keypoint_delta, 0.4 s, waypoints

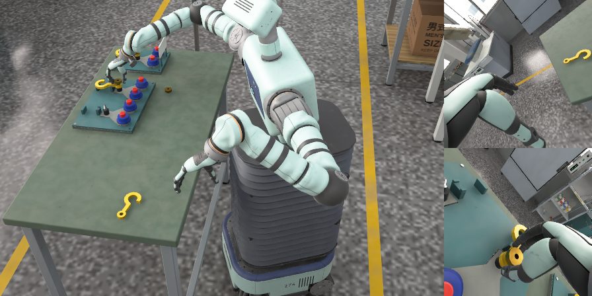R -451 1154 1730, 1 100 0, -100 1 9, 33, tips 12 16 104, 18 63 105, 3 61 105. L -86 934 919, 0 100 0, 98 0 22, 81, tips 13 10 103, 18 -89 104, 3 -89 105. Base. Camera 2022, -1 66 75, 100 2 0

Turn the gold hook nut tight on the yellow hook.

R499499502480500540517499461t500503500i500498500m500498500 L499500500 B500500500
